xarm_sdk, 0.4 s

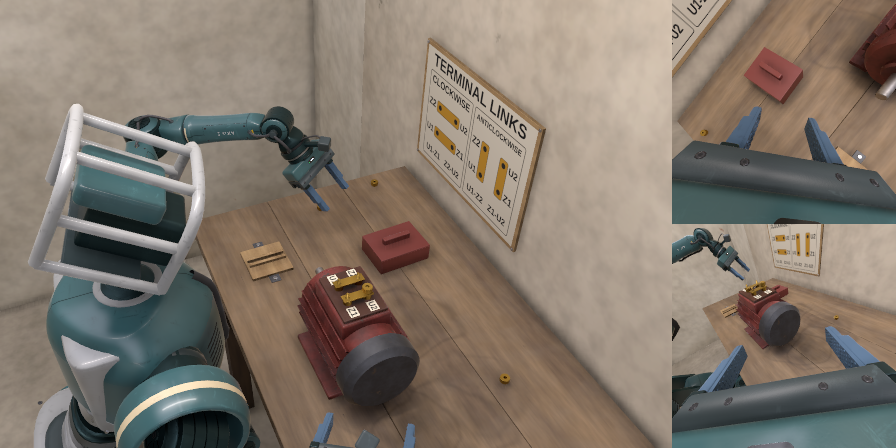R 297 -291 229, 57 75 -34, 81 -58 7, 110. L 502 312 169, 47 -33 -82, -84 -44 -31, 62. Base. Camera 37 -758 1074, 31 70 -65, 92 -40 0
right.set_servo_cartesian([297.0, -290.6, 229.3, 167.8, -69.7, 66.1])
right.set_gripper_position(850)
left.set_servo_cartesian([501.5, 311.7, 169.3, -159.3, -29.3, -72.9])
left.set_gripper_position(477)
base.move(0.0, 0.0, 0.0)

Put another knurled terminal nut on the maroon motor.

right.set_servo_cartesian([297.1, -290.5, 229.2, 167.7, -69.6, 66.1])
left.set_servo_cartesian([522.2, 417.2, 105.8, -171.2, -38.7, -26.3])
